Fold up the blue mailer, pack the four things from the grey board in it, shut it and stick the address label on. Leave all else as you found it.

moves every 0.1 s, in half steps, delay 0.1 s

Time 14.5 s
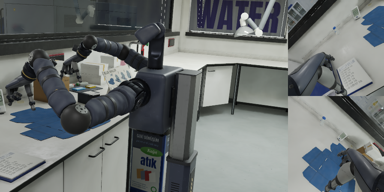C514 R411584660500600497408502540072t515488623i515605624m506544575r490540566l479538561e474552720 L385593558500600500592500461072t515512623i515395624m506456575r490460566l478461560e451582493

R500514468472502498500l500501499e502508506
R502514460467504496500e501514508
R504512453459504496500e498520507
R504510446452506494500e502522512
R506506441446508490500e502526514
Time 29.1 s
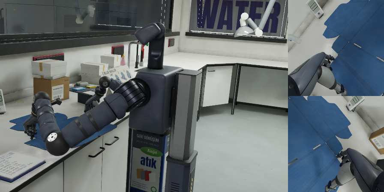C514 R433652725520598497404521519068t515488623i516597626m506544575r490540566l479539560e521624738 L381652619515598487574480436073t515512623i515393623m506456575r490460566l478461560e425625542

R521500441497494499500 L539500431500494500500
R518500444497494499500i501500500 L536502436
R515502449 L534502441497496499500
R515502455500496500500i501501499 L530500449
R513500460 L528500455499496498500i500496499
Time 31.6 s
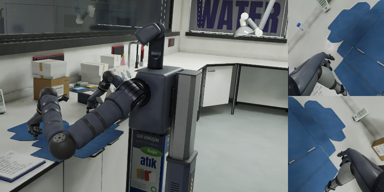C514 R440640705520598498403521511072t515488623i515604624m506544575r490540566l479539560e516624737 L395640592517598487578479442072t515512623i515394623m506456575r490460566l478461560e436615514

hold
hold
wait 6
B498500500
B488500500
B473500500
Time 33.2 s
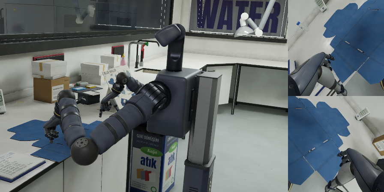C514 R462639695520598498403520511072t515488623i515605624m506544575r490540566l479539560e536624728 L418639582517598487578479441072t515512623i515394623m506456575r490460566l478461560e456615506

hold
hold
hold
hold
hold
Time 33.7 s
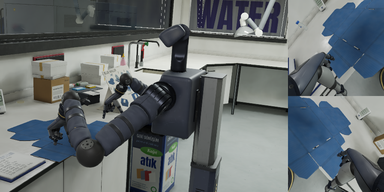C514 R465640694521598498403521511072t515488623i515605624m506544575r490540566l479539560e542624726 L421640581517598487578479442072t515512623i515394623m506456575r490460566l478461560e462615503

hold
hold
hold
hold
hold
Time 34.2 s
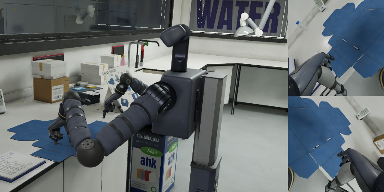C514 R465640694521598498403521511072t515488623i515605624m506544575r490540566l479539560e542624726 L421640581517598487578479442072t515512623i515394623m506456575r490460566l478461560e462615503

hold
hold
hold
R496500501501498502500t500503501i500499500 L501500508
R477502505497488511500t500513501i500491501 L508504550503506503500
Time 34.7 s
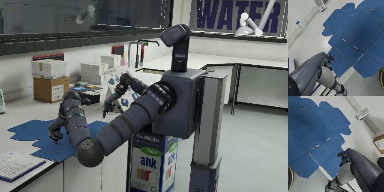C514 R466640694520598498403521511072t515488623i515605624m506544575r490540566l479539560e542624726 L421640581517598487578479442072t515512623i515394623m506456575r490460566l478461560e462615503

R455506510494478521500t500513501i500488501 L512508597507512508500
R444508516493474523500t500511500i500489500 L514510622509516510500
R440508517491474526500t500508496i500489491 L514510624509516508500
R442508514491474526500t500511489i500488485 L515510621509514508500
R443508512493474525500t501511483i501490484 L517510618509514510500
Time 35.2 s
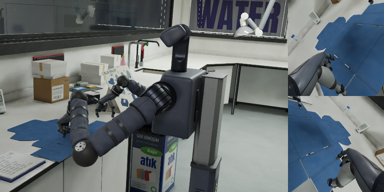C514 R452642697502600495401502489043t515506623i515584621m506544575r490540566l479539560e544626725 L424642609510599492572487431072t515512623i515394623m506456575r490460566l478461560e455624522

R443506512494474527500t500508486i500498492 L517510618509516510500
R444508514492474528500i501498496 L517514614509514510500
R442510516491474526500t499502500i500498499m500500499 L527536592508510506500
R442508516491474526500t500508499i501491497m500500497r500500498l500500498 L535558564505506503500
R443506512494474527500t501501500i500499500m500499500r500500501l501500500 L525560532
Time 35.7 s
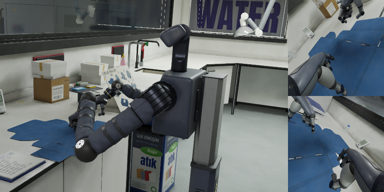C514 R435644700481597486409477466029t515517608i516576608m506544574r490540566l479539560e541629722 L430649638502600498563497423072t515512623i515394623m506456575r490460566l478461560e452631545

R443508512494474527500t501499499r500500501 L509546508
R441510513493474525500m500500501l500500501 L501524497
R444514514493474523500
R459536511497482516500 Li501502501
R476550503499492509500
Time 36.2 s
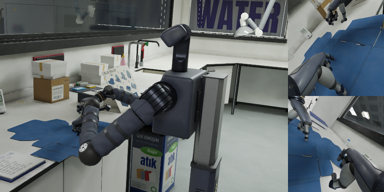C514 R421646703466590473426457449027t516518607i516576608m506544574r490540566l479539560e528630715 L433655641501600500563499422073t515512623i514393623m506456575r490460566l478461560e455635547

R491536499
R498514501501500502500
hold
R498500501 L499516496497500499500
Li502503501
Lt501499500i502504501
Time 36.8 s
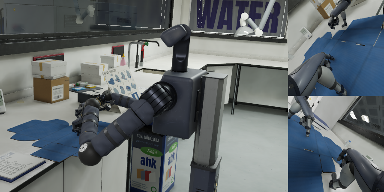C514 R418653703463588472430453447027t516518607i516576608m506544574r490540566l478539560e526632712 L432655641501600500563500422073t515513623i515394623m506456575r490460566l478461560e455635547

Li502505501
R496502501 Lt500498501i501506502
Li501508503
Li501510503
Lt500497501i501511503
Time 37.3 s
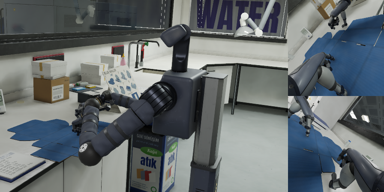C514 R417653703463588472430453447027t516518607i516576608m506544574r490540566l478539560e525632712 L432655641500600501563500423073t515514622i515395624m506456575r490460566l478461560e455635546

Li501512503
Lt500496501i501513503
hold
Lt500495501
Lt500495502
L503516495t500494502i501513503
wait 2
R497502499 L503516495499500504500t500493501
R497504499 L505514494502500512500
R497504499 L506512494505500515500t501492502
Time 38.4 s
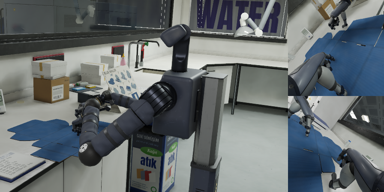C514 R417653703463588472430453447027t516518607i516576608m506544574r490540566l478539560e525632712 L432655641498600502563503423072t515514622i516399625m506456575r490460566l478461560e456635546

R497506497 L505512494505500517500
R496504493 L501514496505500515500
R495504491 L501514496506500511500t501495501
R491502484 Lt501495501
R489502478
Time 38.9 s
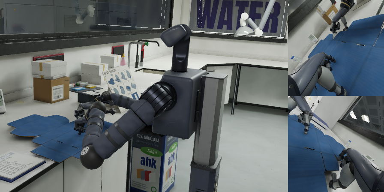C514 R417653702463588472430453447028t516518607i516576608m506544574r490540566l478539560e525632711 L433654641485599506562514423068t514513622i516405626m506456575r490460566l478461560e458637543

R486500475 L497516497501500502500
R486502477 Lt502496501
R491500484 L497518497500500500500
R496500493 L495518497499500496500
R497498499 L493520498496498489500i500504501
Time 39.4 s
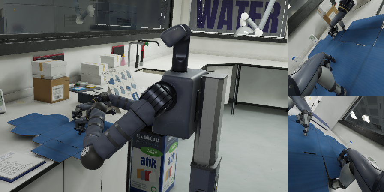C514 R414653696463588472430453447028t516517607i516576608m506544574r490540566l478539560e523633709 L433653640485599506562514423067t515512622i516405626m506456575r490460566l478461560e458637543

R497494499 L494522500492498482500
R496488499 L494522500491500480500t502496501i499503501
R494482495502498499500 L493522498492500482500
R493476485506490494500 L495520497496498487500t503496501
R488474476508484487500t499500499 L496522495496498493500t501499501i500501500
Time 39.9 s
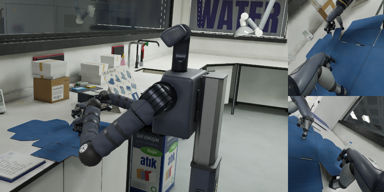C514 R414651695463589472430453446028t516517607i516576608m506544574r490540566l478539560e523632710 L433654641499600501563502422064t516510623i515406627m506456575r490460566l478461560e455635546

R483474468512482484500 Lt499502500i500500499
R483474461514480485500 Lt499503499i501498499
R482478455513480488500 Lt498503499
R481486454515482487500 Lt498503499
R480496452515482487500 Lt498503499i500499500
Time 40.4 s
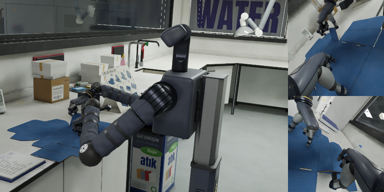C514 R412643686478595477436468430028t516517606i516576608m506544574r490540566l478539560e511623709 L433654641499600502563502422065t516511623i515405626m506456575r490460566l478461560e456635546

R480504452515482487500
R480514452513482489500
R479522454512484492500t501500500
R481528460 Lt500500499
R482530464501498497500 Lt500499500
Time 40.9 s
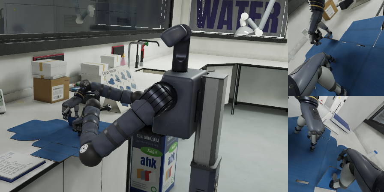C514 R408645673492599487446485417028t516517606i516576608m506544574r490540566l478539560e498615700 L433654641499600502563502422068t514513622i515405626m506456575r490460566l478461560e456636546

R485536471 Lt500498500
R486538477 Lt500498501i500500501
R489536487 Lt501499501
R491528492 Lt501499501
R495518497 Li500498499
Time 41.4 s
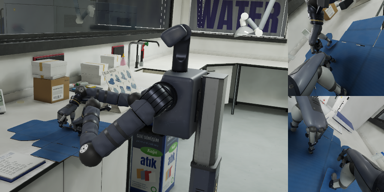C514 R405653665493599488447486416028t516517606i516576608m506544574r490540566l478539560e496617694 L433654641499600502563502422067t514512622i515405627m506456575r490460566l478461560e456636546

R497504503 L497520499i500496498
R501482510 Lt501500500i500494498
R504462520 Li500491497
R508454531 Li500489496
R511454543498502501500 Lt501499500i500487496
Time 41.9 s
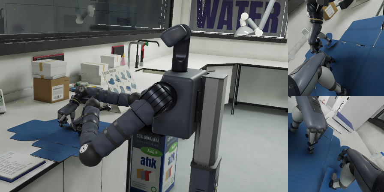C514 R405651666493599488447486416028t516517606i516576608m506544574r490540566l478539560e496616696 L433654641500600502563502422067t515512623i515405627m506456575r490460566l478461560e456635546

R515460554493510504500 Li500486495
R517464560488516508500e541510550 Lt501499500i501486495
R516454551486514509500
R510448539490510507500 Lt501498500i501489495
R502470520494506502500 Lt501498500
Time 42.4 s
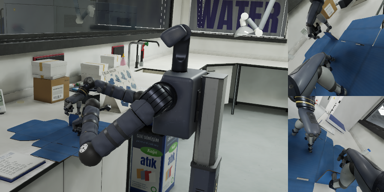C514 R410638679486597482441477423028t516517606i516576608m506544574r490540566l478539560e504616707 L433655641500600500563500423070t515511623i515396624m506456575r490460566l478461560e455635547

R498492507 Lt502497501
hold
R497504503500500500500
hold
R498502501
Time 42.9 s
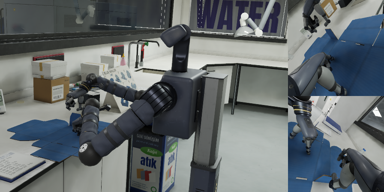C514 R410633682484597480439475425028t516517606i516576608m506544574r490540566l478539560e505616708 L433655641501600500563499423072t515511623i515393623m506456575r490460566l478461560e455635547

Li500494497
Lt501497500
hold
hold
Li501495498
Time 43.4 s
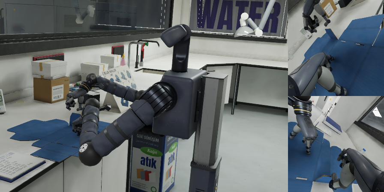C514 R411633681484597480439475425028t516517606i516576608m506544574r490540566l478539560e505616708 L433655640501600500563499422071t515511622i515393623m506456575r490460566l478461560e455635547

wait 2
Li501496499
hold
Li500498499
hold
Li500499500
Lt502497501
Li501500500
hold
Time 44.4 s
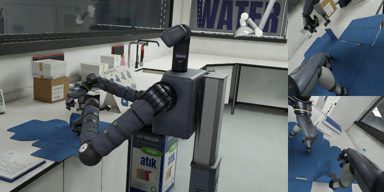C514 R410633681484597480439475425028t516517606i516576608m506544574r490540566l478539560e505616708 L433655640501600500563499422072t515511622i515392623m506456575r490460566l478461560e455635547

Li501500500
hold
Li500501500
hold
Li500502501
Li500504502
Li501506502
Li501506502
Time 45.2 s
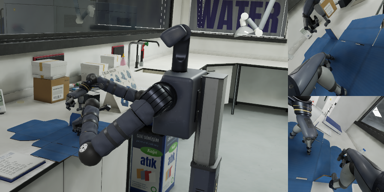C514 R410633681484597480439475425028t516517606i516576608m506544574r490540566l478539560e505616708 L433655641501600500563499422072t515512622i515393623m506456575r490460566l478461560e455635547

Li501506502
Lt501496501i500507502
Li500508502
R501502502 L499514496i501509502
R537500511 L499498496i501509503
R583496522 L499476496497502499500i501511503
R606500510498502501500 L485472505497520499500t500498501i500510503
